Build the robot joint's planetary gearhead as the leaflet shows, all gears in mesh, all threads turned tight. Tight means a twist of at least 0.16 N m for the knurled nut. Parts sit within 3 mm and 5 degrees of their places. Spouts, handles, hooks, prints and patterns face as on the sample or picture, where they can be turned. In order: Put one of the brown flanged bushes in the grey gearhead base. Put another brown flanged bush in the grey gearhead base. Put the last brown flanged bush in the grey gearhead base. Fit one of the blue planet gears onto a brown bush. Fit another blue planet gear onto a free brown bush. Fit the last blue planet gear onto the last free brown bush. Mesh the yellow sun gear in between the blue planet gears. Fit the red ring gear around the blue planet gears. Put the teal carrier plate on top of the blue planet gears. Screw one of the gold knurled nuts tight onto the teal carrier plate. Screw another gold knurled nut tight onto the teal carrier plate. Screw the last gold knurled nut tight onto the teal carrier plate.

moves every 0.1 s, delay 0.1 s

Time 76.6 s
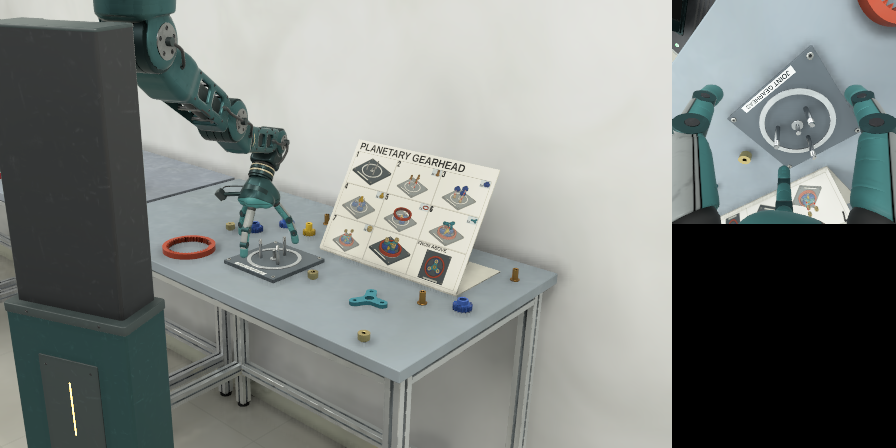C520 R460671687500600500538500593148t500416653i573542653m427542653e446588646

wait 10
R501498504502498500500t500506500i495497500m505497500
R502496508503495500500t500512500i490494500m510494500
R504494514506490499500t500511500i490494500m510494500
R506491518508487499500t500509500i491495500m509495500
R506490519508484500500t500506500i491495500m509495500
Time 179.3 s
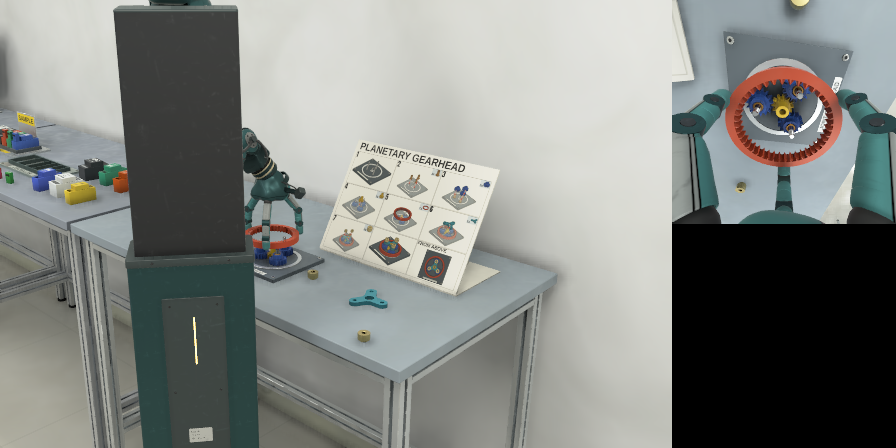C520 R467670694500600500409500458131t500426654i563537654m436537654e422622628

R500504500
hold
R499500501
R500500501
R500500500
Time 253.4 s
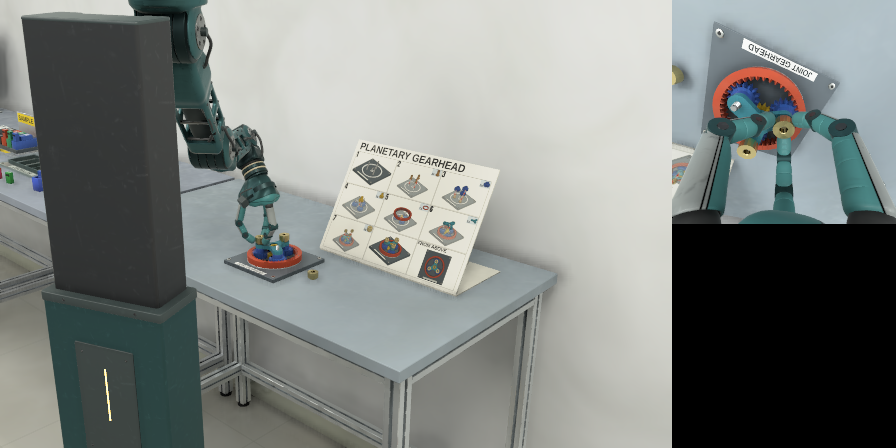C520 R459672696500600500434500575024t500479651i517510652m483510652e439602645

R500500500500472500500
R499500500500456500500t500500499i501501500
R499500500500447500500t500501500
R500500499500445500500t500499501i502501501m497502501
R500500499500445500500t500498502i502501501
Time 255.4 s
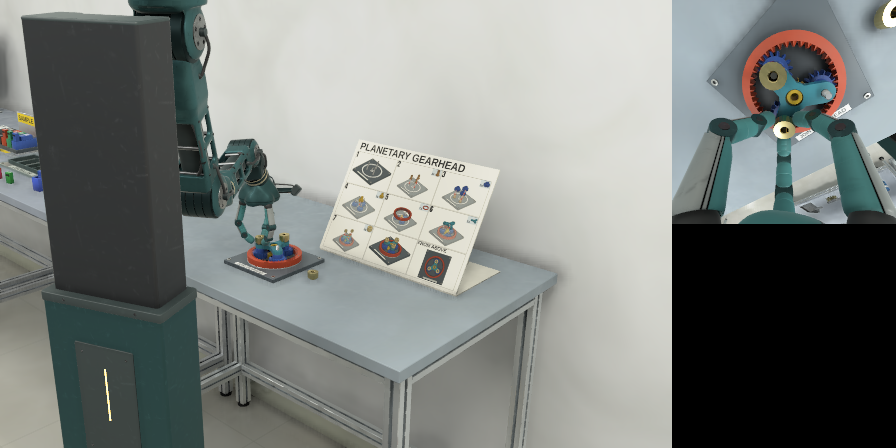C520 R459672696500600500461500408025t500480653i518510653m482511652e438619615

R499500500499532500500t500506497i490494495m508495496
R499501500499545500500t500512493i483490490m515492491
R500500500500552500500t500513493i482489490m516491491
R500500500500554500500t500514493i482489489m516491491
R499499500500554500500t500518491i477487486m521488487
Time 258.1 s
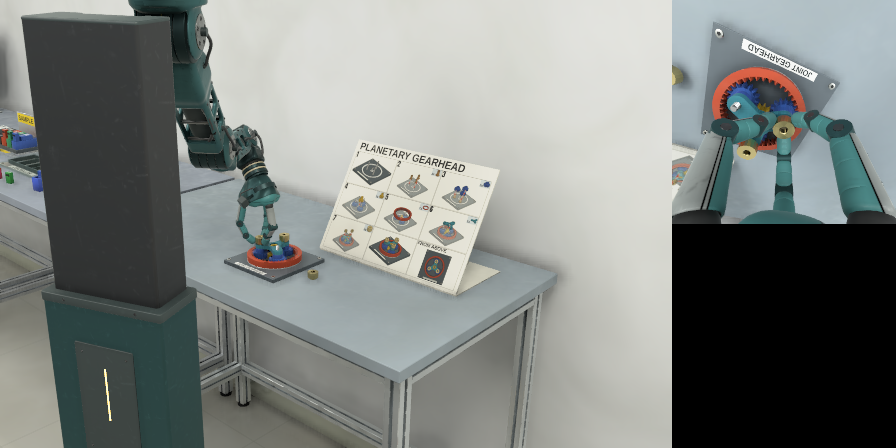C520 R459672696500600500435500576022t500480653i517510653m484510652e440602645

R500499500500496500500t500499499i501501499m498501499
R499500500500492500500t500498499i502501499m497501499
R499500500500480500500t500496499i503502499m497502500
R499501499500463500500
R500501498500450500500
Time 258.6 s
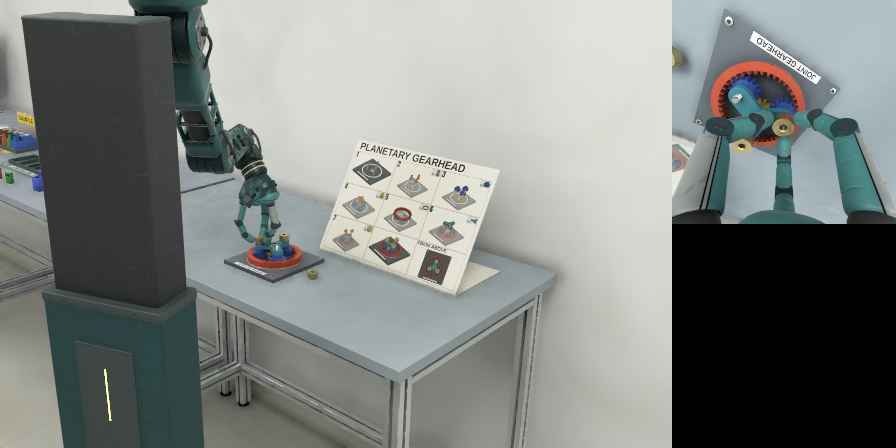C520 R459672696500600500421500561029t500476652i520511652m481511651e439604643

R500500498500446500500i502501500m498501500
R500500499500445499500t500500501m498501501
R500500499500445499500
R500501499500446500500i500500501
R501500500500446500500
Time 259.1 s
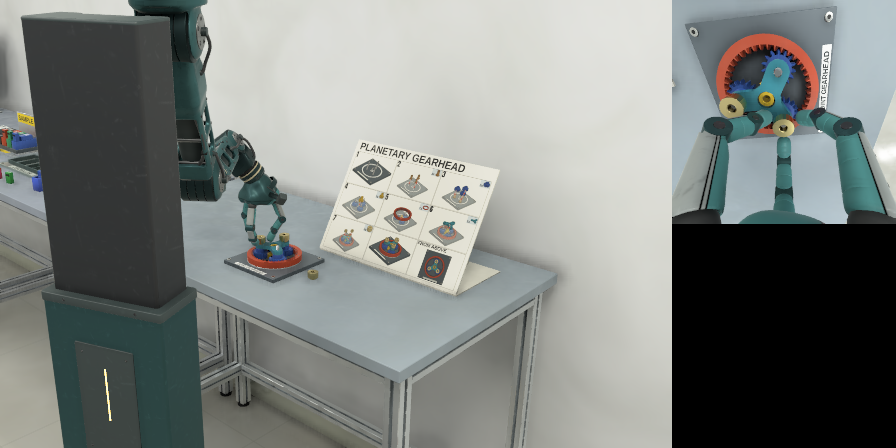C520 R459672696500600500405500470034t500475652i522513652m478513652e436614627

R501500500500445500500
R501500499501445500500t500499500
R501500500501457500500
R501499500501478500500
R500500500
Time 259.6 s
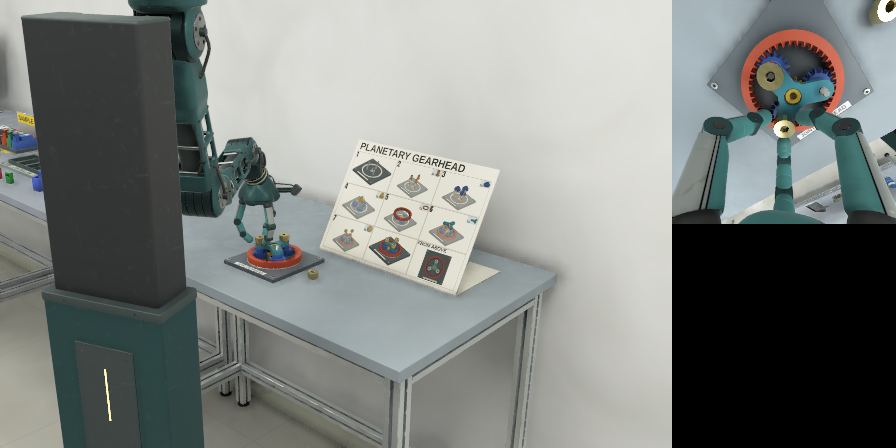C520 R459672696500600500457500410034t500474653i522513653m478513653e438619616

hold
R500501500500500500500
R500500500
hold
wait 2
R500501500
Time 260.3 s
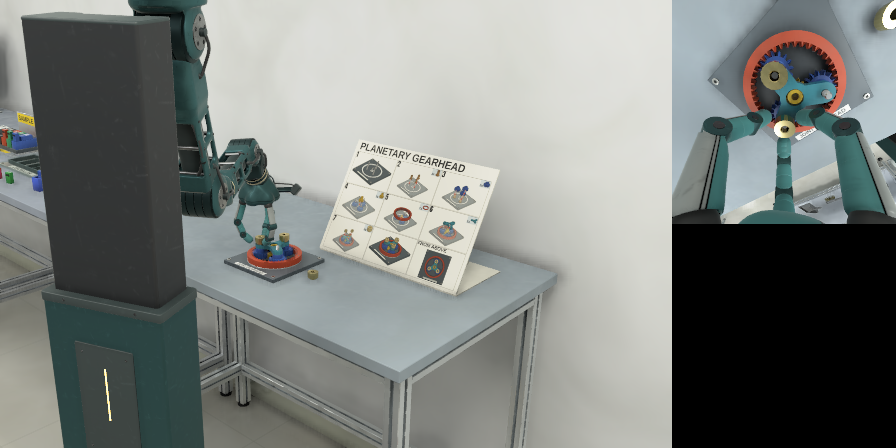C520 R459672696500600500462500407034t500474653i522513653m478513653e438619615

hold
R500501499
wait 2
Rt500503500i497498500m503498500
R500500500500501500500t500505500i495497500m505497500
Rt500505500i495497500
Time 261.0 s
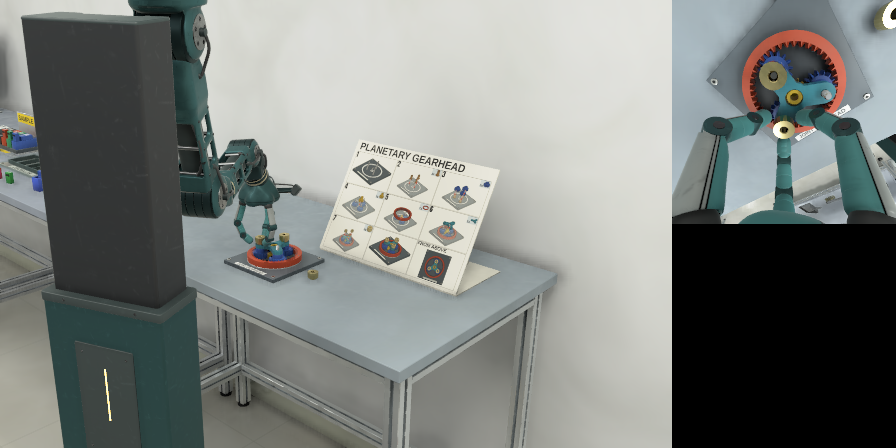C520 R459672696500600500462500407033t500475653i521512653m479512653e438619615

R500500500500502500500t500505500i495497500m505497500
R500500500500508500500t500501499i498499499m501499499
R500500500500517500500t500506497i491495495m509495495
R500500500499532500500t500512494i484491490m516491491
R499500501499545500500t500516493i480488488m520489488
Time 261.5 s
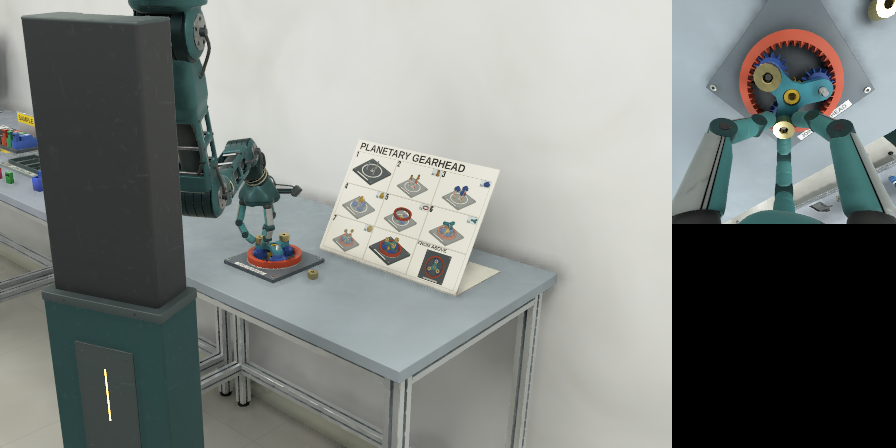C520 R459672696500600500455500411023t500480652i517510653m483510653e438619616

R500499501500552500500t500518491i477487486m522487486
R500499500501554500500t500520489i474485483m525485483
R500499501500554500500t500522488i472484480m528484480
R500499501500553500500t500523487i471483479m529483479
R500498501500553500500
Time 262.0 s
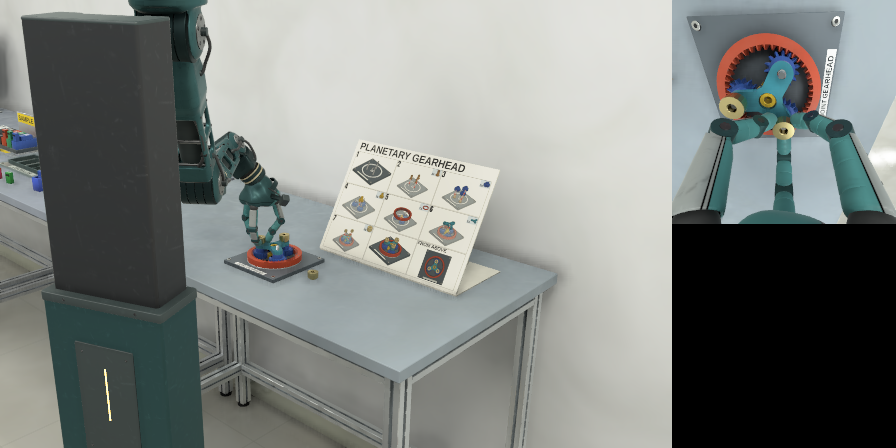C520 R459673696499600500402500482019t500482651i515509651m485509651e436615627

R500498501500553500500
R500498501499553500500
R500498500499550500500
R500498500500533500500
R500498500500513500500t500520489i474485482m526485482
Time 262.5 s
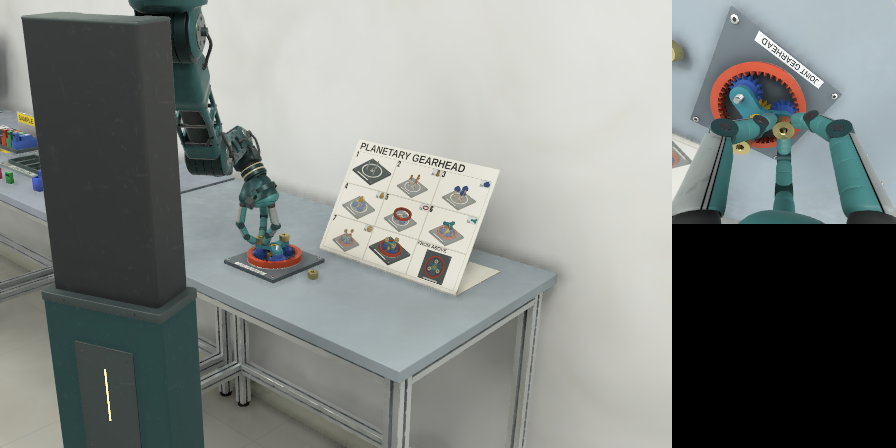C520 R459673696500600500427500568019t500482651i515509651m485509651e439604643

Rt500517491i478487486m522487486
Rt500519490i475486484m524485484
Rt500522488i472484481m527484481
Rt500523487i471483479m529483479
R500498500
R500497500m528483479
Ri472483479
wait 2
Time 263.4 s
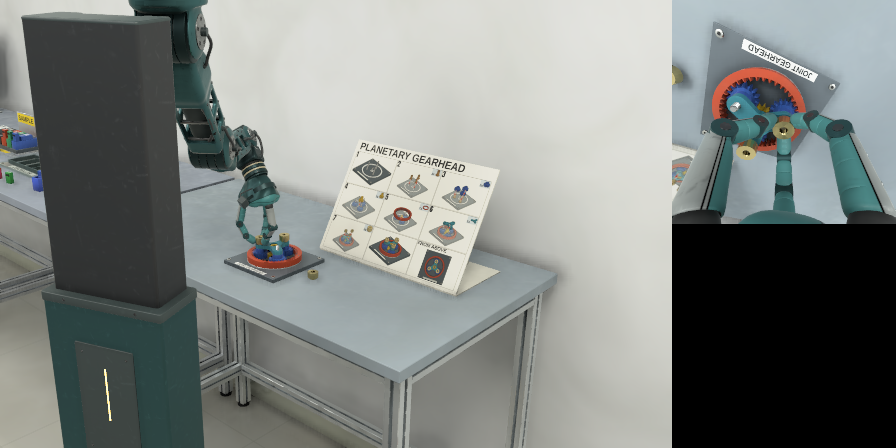C520 R459673696500600500435500576019t500482651i515509652m485509651e439602645

Rt500512494i485491491m515491491
Rt500501500i499500500m501500500
Rt500499500i501500500m499500500
R500498500500499500500t500499500i501501500m499501500
R500499500500495500500t500499499i501501499m499501499
R500499500500488500500t500498499i501501499m498501499
R499500500500471500500t500497499i502501499
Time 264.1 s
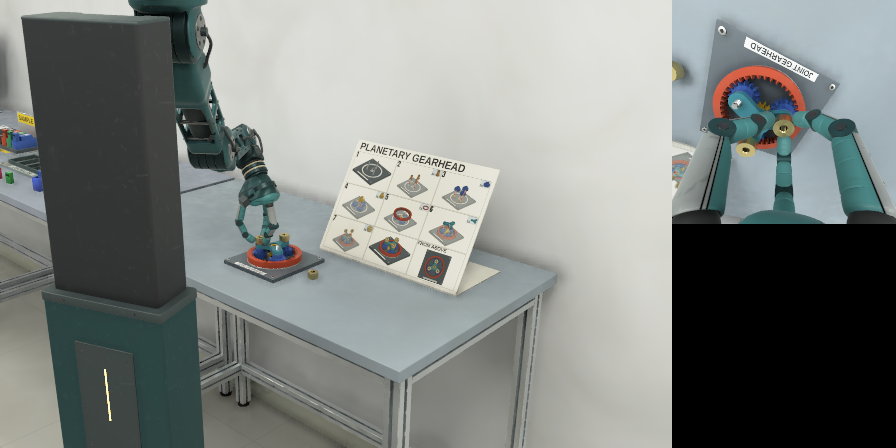C520 R459672696500600500431500572025t500479652i518510652m483510652e439603645

R499501499500455500500m498501500
R500501499500447500500t500499500
R500500498500445500500t500500501i502501501m498501501
R500500499500445500500t500499501i502501501m498501501
R500500499500446500500i502501501m498501501
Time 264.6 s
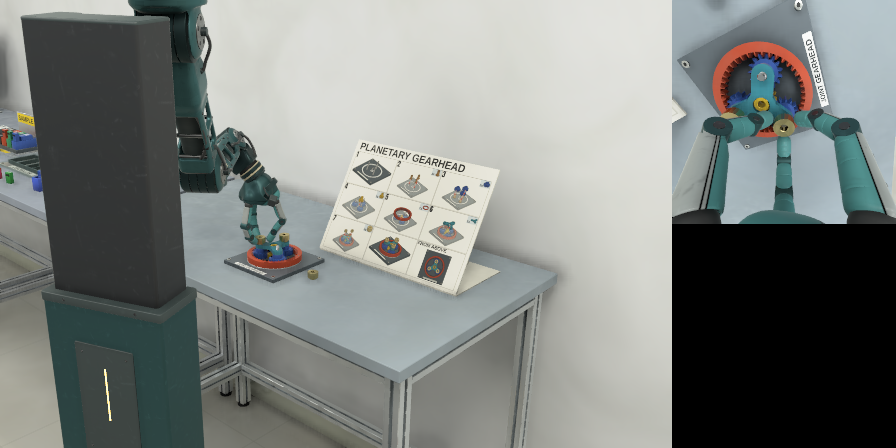C520 R459672696500600500400500499030t500476652i520512652m480511652e436612632

R501500499500446500500
R501500499501445500500m499501500
R500501499501445500500t500499500
R500500500501449500500
R501500501501467499500
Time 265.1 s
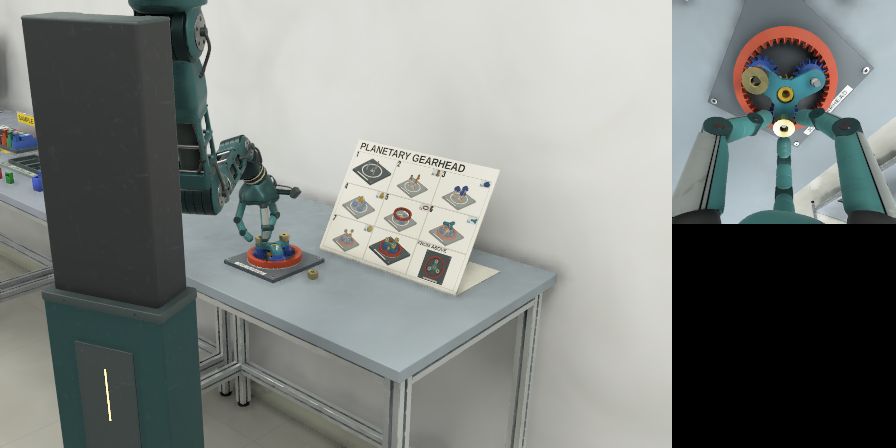C520 R459672696500600500444500417033t500475652i521512652m478512652e437618617

hold
R500501500500497500500
hold
hold
hold
hold
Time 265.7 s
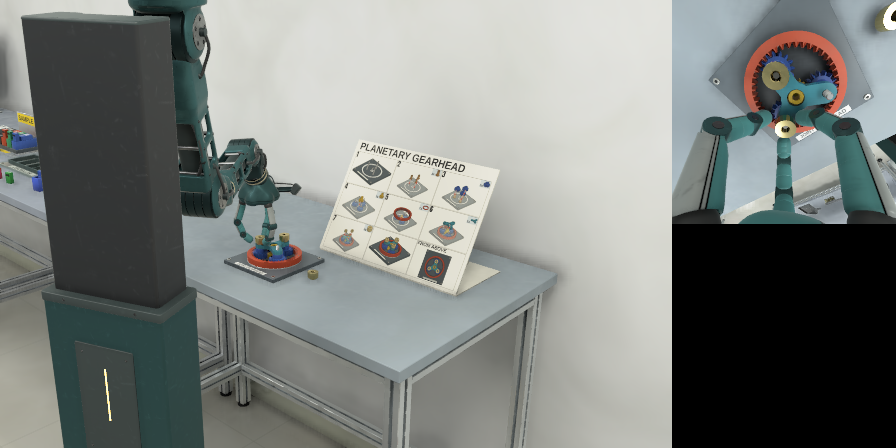C520 R459672696500600501463501407034t500475652i521512652m478513652e438619615

R500501499
hold
R500501499
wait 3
R500500500499501500500t500504500i496498500m504498500
hold
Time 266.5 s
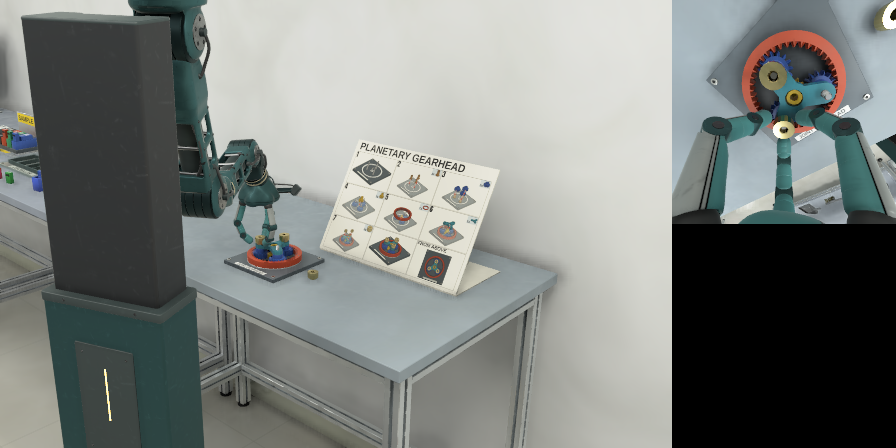C520 R459673696500600500462501407034t500475652i521512652m478513652e438619615

R500500500500501500500i496497500
R500500500500502500500t500504500i496497500m504498500
R500500500500508500500i496498500m504498500
R500500500500517500500t500504500i500500499
R500500500500532500500t500506497i489494494m510494495
